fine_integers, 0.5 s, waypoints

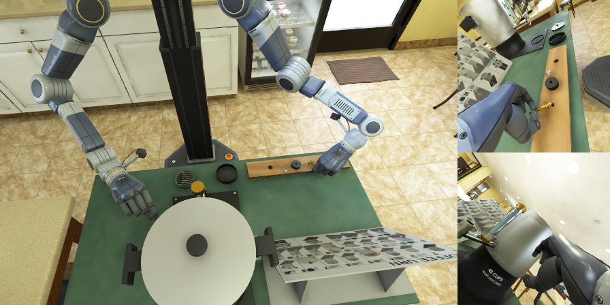R 569 -80 186, 68 41 -61, 40 50 77, 27, tips 15 18 124, 15 76 125, 6 43 74, -10 40 66, -22 39 60. L 379 489 25, -9 -12 -99, -55 83 -5, 0, tips 18 -37 106, 19 -52 108, 6 -45 65, -10 -42 58, -22 -41 52. Base. Camera 830 113 807, -59 4 -81, 10 100 -2
56945,-8014,18634,9544,22349,9693,2667,1507,1785,12419,1483,7561,12525,648,4343,7386,-993,3993,6591,-2163,3890,5966,37852,48857,2476,8656,-28965,1323,0,1757,-3678,10592,1939,-5236,10786,646,-4458,6461,-1026,-4160,5776,-2160,-4116,5226,0,0,0

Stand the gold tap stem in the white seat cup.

56958,-8021,18619,9550,22350,9698,2652,1488,1738,12419,1456,7596,12519,648,4343,7322,-998,3992,6573,-2166,3965,5886,37831,48828,2858,8649,-28960,1338,0,1774,-3967,10452,1992,-4911,10584,646,-4473,6459,-1050,-4179,5755,-2116,-4077,5256,-5,0,1
